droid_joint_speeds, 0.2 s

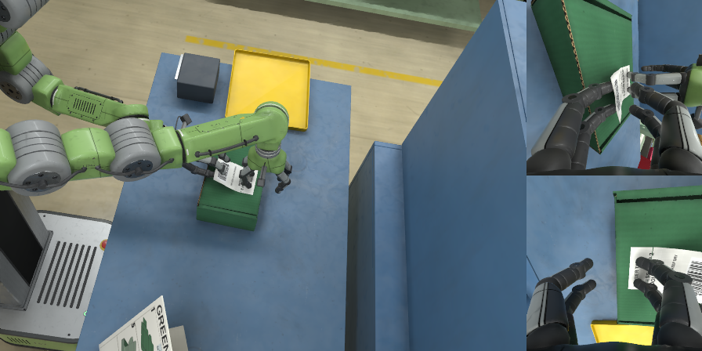R joints -30 65 -5 30 146 102 2, 641 112 916, 9 0 -100, -99 6 -9, 60, tips 18 -37 146, 18 39 147, -18 38 147, -18 -37 146. L joints -18 -38 38 103 145 59 -2, 512 123 924, 82 0 -57, 56 -16 81, 22, tips 19 30 146, 18 -8 147, -18 -3 146, -18 31 144. Torso joints 747. Base. Camera 555 -567 2064, 6 52 -85, 99 11 13

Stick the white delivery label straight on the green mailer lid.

[0.00, 0.01, -0.01, -0.02, 0.01, -0.01, 0.01, 0.54, 0.000, 0.000, 0.000, 0.000, 0.000, 0.000, 0.000, 0.000, 0.000, 0.000, 0.000, 0.000, 0.01, 0.00, 0.00, 0.00, 0.01, 0.00, -0.01, 0.84, 0.000, 0.000, 0.000, 0.000, 0.000, 0.000, 0.000, 0.000, 0.000, 0.000, 0.000, 0.000, 0.000, 0.000, 0.000, 0.00]
